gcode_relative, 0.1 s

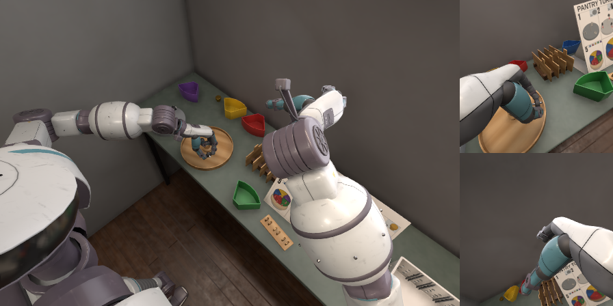R 610 -45 586, 41 74 -54, 88 -48 1, 119, tips 21 -14 152, 30 130 154, 6 130 154. L 533 261 114, -5 -33 -94, -99 14 0, 10, tips 21 -36 153, 23 -78 155, 9 -55 79. Base. Camera 173 -271 1024, 39 42 -82, 73 -68 -1

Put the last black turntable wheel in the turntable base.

T2 G91 G1 X0.6 Y23.5 Z-0.6 A0.6 B0.0 C-0.3 S0.0
